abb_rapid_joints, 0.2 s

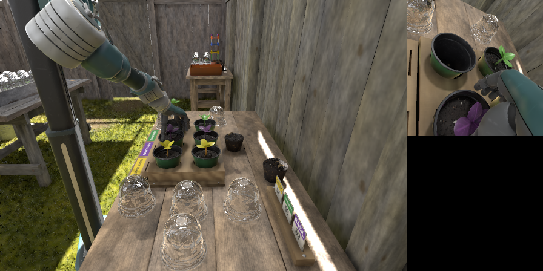R joints 3 78 -56 127 15 -27 44, 315 -202 104, 0 2 -100, 82 57 1, 92, tips 15 -7 125, 21 100 126, 4 100 126, -13 99 122, -27 94 107. Torso joints 853. Base. Camera 153 -1007 470, 31 85 -43, 94 -34 -1
MoveAbsJ [3.4,78.2,-56.0,127.4,14.6,-27.5,43.7], vmax, fine, tool0;
g_MoveTo 92.0;
Set_thumb [15.3,-7.0,124.6];
Set_index [21.3,100.3,125.7];
Set_middle [3.7,99.6,125.5];
Set_ring [-12.7,99.4,121.6];
Set_little [-27.3,94.4,107.2];
Set_torso [853.1];
Set_base [0.0,0.0,0.0];

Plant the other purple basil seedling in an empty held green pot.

MoveAbsJ [3.2,78.3,-55.9,127.4,14.4,-27.4,43.9], vmax, fine, tool0;
g_MoveTo 95.1;
Set_thumb [15.4,-9.9,124.0];
Set_index [21.3,99.3,125.6];
Set_middle [3.7,99.9,125.5];
Set_ring [-12.6,99.7,121.5];
Set_little [-28.1,98.5,105.1];
